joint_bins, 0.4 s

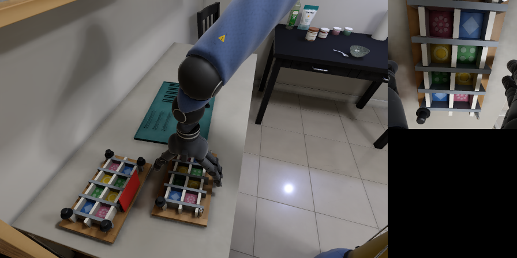R joints 20 123 -62 109 -44 18 -22, 300 -869 58, 0 1 -100, -43 90 0, 152, tips 0 -102 171, 15 100 172, -15 100 172. Torso joints 623. Base. Camera 598 -643 623, -58 -41 -70, -60 80 3

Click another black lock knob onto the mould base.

128 120 120 128 136 118 129 255 128 128 128 128 128 128 128 128 128 128 128 128 128
